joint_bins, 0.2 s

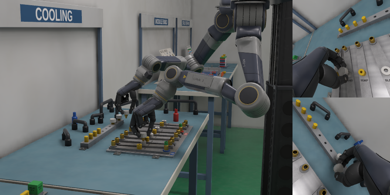R joints 40 44 -85 90 20 -64 42, 534 -97 79, 1 0 -100, 99 17 1, 19, tips 15 29 124, 24 64 125, 6 62 125, -10 40 58, -21 40 53. L joints 78 31 -108 108 2 -71 50, 445 195 60, 0 0 -100, -98 -18 0, 18, tips 15 -29 125, 24 -62 125, 6 -64 126, -10 -43 56, -22 -42 51. Torso joints 671. Base. Camera 379 1584 440, 4 -98 -18, -100 -4 0

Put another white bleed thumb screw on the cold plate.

137 120 110 151 122 124 125 10 128 130 126 128 127 128 128 127 127 128 128 128 128 128 128 128 128 128 127 128 128 128 9 128 130 130 128 127 129 128 127 129 128 128 128 128 128 128 129 128 128 128
